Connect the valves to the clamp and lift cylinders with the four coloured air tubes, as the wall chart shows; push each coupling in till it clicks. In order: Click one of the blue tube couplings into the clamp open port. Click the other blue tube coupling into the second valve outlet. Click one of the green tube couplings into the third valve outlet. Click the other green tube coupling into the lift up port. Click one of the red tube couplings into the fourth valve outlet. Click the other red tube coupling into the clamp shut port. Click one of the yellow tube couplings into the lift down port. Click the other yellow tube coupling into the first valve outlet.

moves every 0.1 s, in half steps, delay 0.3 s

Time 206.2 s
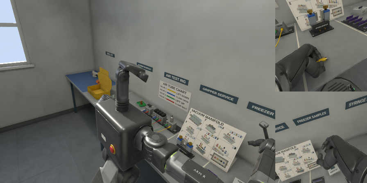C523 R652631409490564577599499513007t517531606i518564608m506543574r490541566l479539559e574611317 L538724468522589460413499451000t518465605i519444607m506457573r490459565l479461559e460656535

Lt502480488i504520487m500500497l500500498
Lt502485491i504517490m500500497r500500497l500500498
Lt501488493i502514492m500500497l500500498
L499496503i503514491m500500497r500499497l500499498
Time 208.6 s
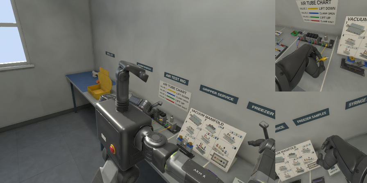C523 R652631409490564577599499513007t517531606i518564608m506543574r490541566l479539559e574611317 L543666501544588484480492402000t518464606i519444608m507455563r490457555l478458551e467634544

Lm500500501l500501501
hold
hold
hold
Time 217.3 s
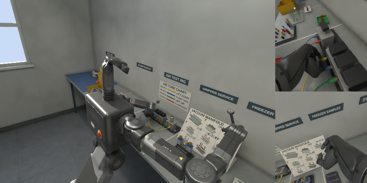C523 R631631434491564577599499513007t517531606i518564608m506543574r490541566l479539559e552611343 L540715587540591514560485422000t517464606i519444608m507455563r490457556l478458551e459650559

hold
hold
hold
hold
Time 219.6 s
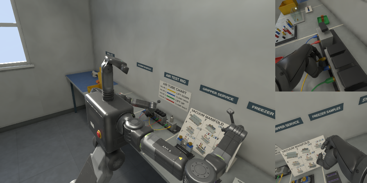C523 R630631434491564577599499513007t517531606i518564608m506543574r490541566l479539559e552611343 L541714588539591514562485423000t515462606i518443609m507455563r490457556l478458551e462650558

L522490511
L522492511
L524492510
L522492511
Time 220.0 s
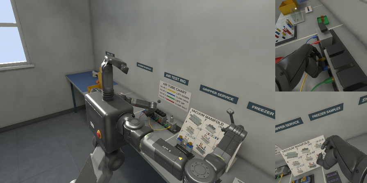C523 R630630434491564577599499513007t517531606i518564608m506543574r490541566l479539559e552611343 L541714588539591514563485423000t513462605i518442609m507455563r490457556l478458551e463650557

hold
hold
L522494511
L525494511
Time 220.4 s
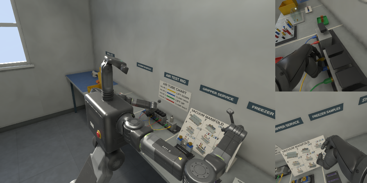C523 R630630434491563577599499513007t517531606i518564608m506543574r490541566l479539559e552611343 L542714589539591514563485424000t512461605i518442609m507455563r490457556l478458551e464650557

L526494513
L527494512
hold
Lt511475481i508530475
L519496505502502499500
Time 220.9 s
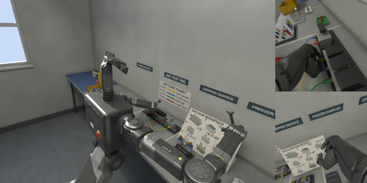C523 R630630434491563577599499513007t517531606i518564608m506543574r490541566l479539559e552611343 L542714589539591514563485424000t511461604i518442609m507455563r490457556l478458551e464650557

hold
hold
hold
L510496501t506486492i504518490
L501496497t500501500i500501500
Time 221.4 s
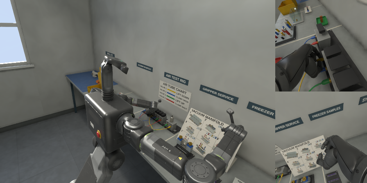C523 R630630434491564577599499513007t517531606i518564608m506543574r490541566l479539559e552611343 L543714590539591514563485424000t510461605i518442609m507455563r490457556l478458551e465650556

L498496497i500499500
Lt500501500i500499500e500494504
Lt500502499i500499499
L499494498t500503500i500499499
L497476502t503508501i500496498m500501504r500501504l500502503
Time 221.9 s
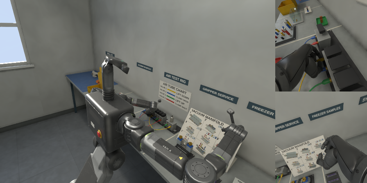C523 R631631434491564577599499512007t517531606i518564608m506543574r490541566l479539559e552611343 L543713589540591515562485423000t510462605i518440610m507455563r490457556l478458551e463650557

L493452504t505506502i500497498m500502507
L479428496505504497500t505503501i500499498m500502507r500502507l501502506
L467414482509508492500t504500501i500501500m500500506l501500504
L451412470514512488500m500499505r500499503l501500502e429472540
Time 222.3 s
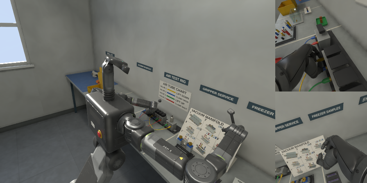C523 R631631434491564577599499512007t517531606i518564608m506543574r490541566l479539559e552611343 L543712589540591514562485423005t511466605i518437609m507456564r490458557l478459551e463648558

L443416461517514486500r500500502l500500502e424472536
L440422456519516485500t501500500r500500502
L442422455521518484500
L442422455519518485500r500500501l501500501
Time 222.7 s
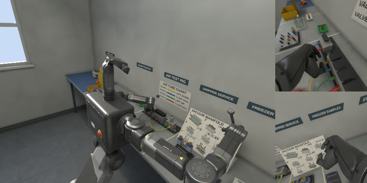C523 R631631434491564577599499513007t517531606i518564608m506543574r490541566l479539559e552611343 L538696586545588518558487419008t516469606i518436608m507457572r490459563l478460557e453644565

L442424455519516485500r500501501l501500501
L446430462517514486500e445474513
L454440467515512487500e453474510
L466454476511510491500
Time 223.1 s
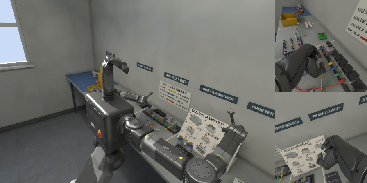C523 R631631434491564577599499513007t517531606i518564608m506543574r490541566l479539559e552611343 L527680577556580523547493412008t517469606i518436608m507456574r490459565l478460558e439639569

L476466482508508493500
L486482492
hold
hold
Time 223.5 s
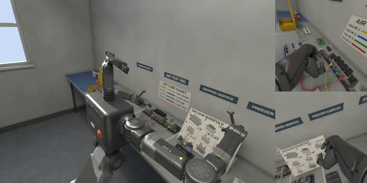C523 R631631434491564577599499513007t517531606i518564608m506543574r490541566l479539559e552611343 L518668570565572526538499408008t517469606i518436608m507456574r490460566l479460559e429635571

hold
hold
hold
L499500503
hold
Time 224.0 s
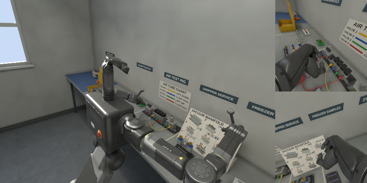C523 R631631434491564577599499513007t517531606i518564608m506543574r490541566l479539559e552611343 L516665569566570526537500407008t517469606i518436608m507456574r490460566l479460559e427634572

hold
hold
hold
hold
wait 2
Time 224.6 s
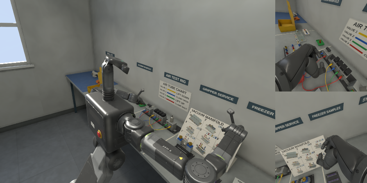C523 R631631434491564577599499513007t517531606i518564608m506543574r490541566l479539559e552611343 L517666569566570526537500407008t517469606i518436608m507456574r490460566l479460559e427634572

hold
hold
hold
hold
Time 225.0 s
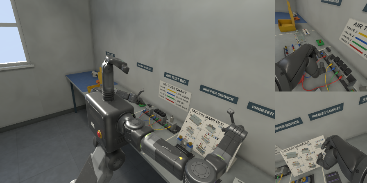C523 R631631434491564577599499513007t517531606i518564608m506543574r490541566l479539559e552611343 L517666569566570526537500407008t517469606i518436608m507456574r490460566l479460559e427634572

done
